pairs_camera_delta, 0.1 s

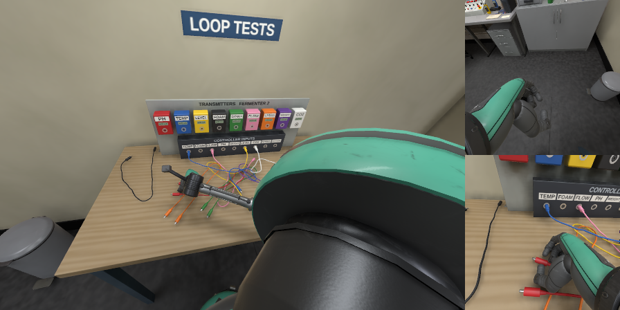R -225 135 699, -56 57 61, 20 -62 76, 9, tips 18 30 106, 18 65 108, 6 43 74, -10 40 66, -21 39 60. L -587 380 89, -18 40 90, 80 -47 37, 9, tips 17 -30 107, 18 -65 107, 7 -43 74, -10 -40 66, -21 -39 59. Base. Head -52 37. Camera 558, 6 -77 -64

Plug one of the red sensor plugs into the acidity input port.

R: position x=+0 y=+1 z=+1 grip=-7 thumb thumb_x=+0 thumb_y=+5 thumb_z=+0 index index_x=+0 index_y=-5 index_z=+0 middle middle_x=+0 middle_y=+0 middle_z=+0 ring ring_x=+0 ring_y=+0 ring_z=-1 little little_x=+0 little_y=+0 little_z=+0 | L: position x=+0 y=+0 z=+0 grip=+1 thumb thumb_x=+0 thumb_y=+0 thumb_z=+0 index index_x=+0 index_y=+0 index_z=+0 middle middle_x=+0 middle_y=-1 middle_z=-1 ring ring_x=+0 ring_y=+0 ring_z=+0 little little_x=+1 little_y=+0 little_z=-1 | base forward=+0 left=+0 turn_left=+0.0 | head pan=+0.1 tilt=+0.0
